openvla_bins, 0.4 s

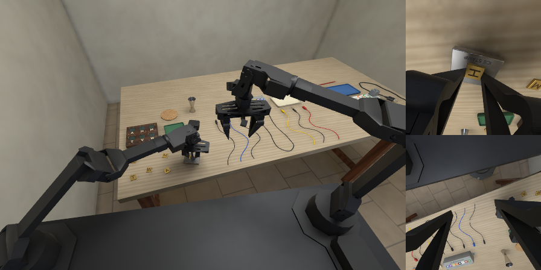R 112 -2 582, 0 74 67, -99 10 -12, 66. L -50 95 851, -2 52 85, -99 -10 4, 24. Camera 708, 0 -69 -72

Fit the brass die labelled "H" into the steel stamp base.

128 128 128 128 128 128 255 129 127 129 127 127 129 53
